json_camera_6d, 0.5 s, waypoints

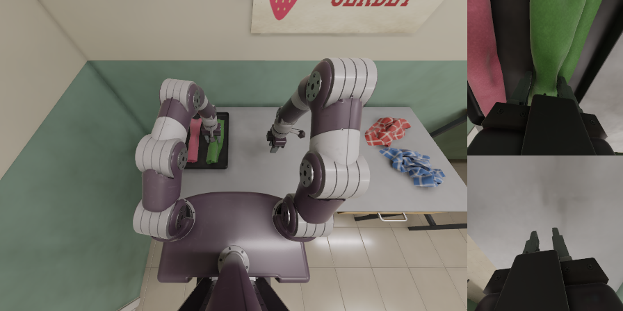R 191 -40 757, 0 46 89, 0 -89 46, 30. L -113 -90 885, 0 46 89, 100 1 -1, 53. Base. Head 0 62. Camera 1565, 0 -47 -88
{"right": {"position": [0.191, -0.040, 0.757], "rotation": [-1.000, 0.002, -0.005, -0.004, -0.887, 0.462], "gripper": 0.030}, "left": {"position": [-0.113, -0.090, 0.885], "rotation": [0.015, -0.887, 0.461, 1.000, 0.013, -0.007], "gripper": 0.053}, "base": [0.000, 0.000, 0.000], "head": [0.001, 1.083]}

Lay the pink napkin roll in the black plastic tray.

{"right": {"position": [0.190, -0.040, 0.757], "rotation": [-1.000, 0.002, -0.005, -0.004, -0.887, 0.462], "gripper": 0.030}, "left": {"position": [-0.113, -0.089, 0.886], "rotation": [0.017, -0.886, 0.463, 1.000, 0.015, -0.007], "gripper": 0.048}, "base": [0.000, 0.000, 0.000], "head": [0.001, 1.083]}
